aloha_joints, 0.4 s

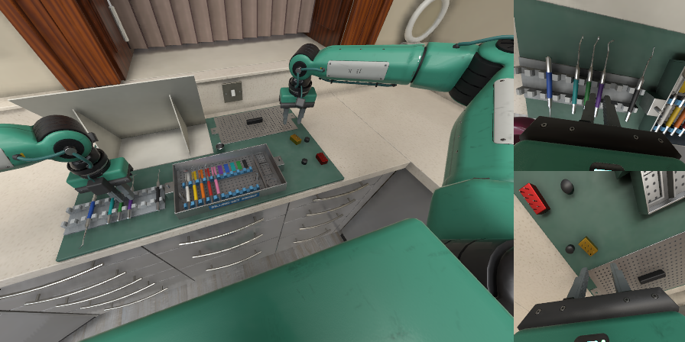R joints 109 52 -113 97 -85 77 -122, 635 -331 92, 12 -3 -99, 27 96 0, 42. L joints 116 50 -123 119 -81 71 63, 499 239 60, 0 0 -100, 0 -100 0, 15. Torso joints 615. Base. Camera 128 -24 500, 60 -20 -77, -31 -95 0
[2.025, 0.870, -2.142, 2.081, -1.415, 1.246, 1.098, 0.14, 1.907, 0.904, -1.971, 1.691, -1.492, 1.350, -2.121, 0.38, 0.615, 0.000, 0.000, 0.000]

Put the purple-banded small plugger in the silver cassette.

[2.014, 0.867, -2.145, 2.080, -1.426, 1.237, 1.103, 0.14, 1.907, 0.904, -1.970, 1.690, -1.491, 1.350, -2.121, 0.38, 0.615, 0.000, 0.000, 0.000]
